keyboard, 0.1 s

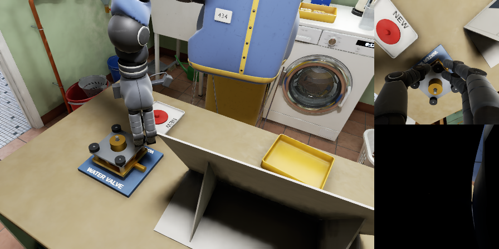R -106 452 478, 0 100 0, 33 0 -94, 25, tips 0 -24 176, 15 24 178, -15 23 178. Camera 552, 2 66 75, 100 -3 0

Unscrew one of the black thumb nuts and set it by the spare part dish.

> f2 x9 thumb 0 -8 0 index 0 8 0 middle 0 8 0
